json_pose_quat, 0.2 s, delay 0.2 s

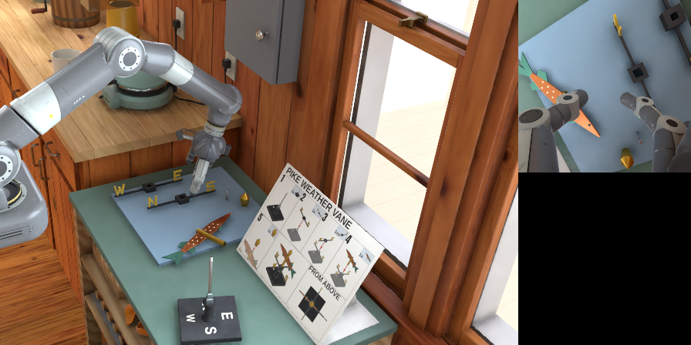R 641 116 870, -31 2 -95, 48 87 -14, 46, tips 0 -36 176, 30 124 157, 0 33 178, -30 124 157. Base. Camera -104 -1378 1979, 46 71 -54, 86 -51 7
{"arm": {"position": [0.641, 0.116, 0.870], "rotation": [0.155, -0.257, -0.954, 0.032], "gripper": 0.046, "thumb": [0.000, -0.036, 0.176], "index": [0.030, 0.124, 0.157], "middle": [0.000, 0.033, 0.178], "ring": [-0.030, 0.124, 0.157]}, "base": [0.000, 0.000, 0.000]}

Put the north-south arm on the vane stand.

{"arm": {"position": [0.639, 0.129, 0.873], "rotation": [0.083, -0.465, -0.881, 0.036]}}
